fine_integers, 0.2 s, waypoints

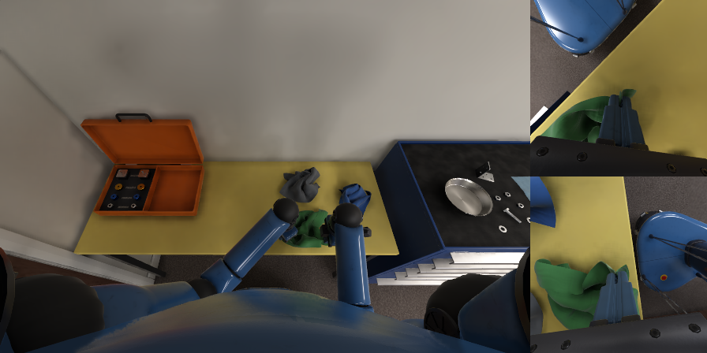R 339 -230 86, 0 0 -100, -100 0 0, 2. L 360 -62 72, 0 -1 -100, 82 58 0, 3. Base. Head 0 57. Camera 99 0 887, 54 0 -84, 0 -100 0
33862,-23024,8601,-22207,22164,-10,180,35966,-6212,7156,14436,27898,-91,310,0,0,0,-3,10013

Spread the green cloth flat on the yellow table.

33921,-22387,9862,-22212,22173,39,0,35721,-5114,8978,12592,28774,-80,422,-13,-21,-2,-7,10012
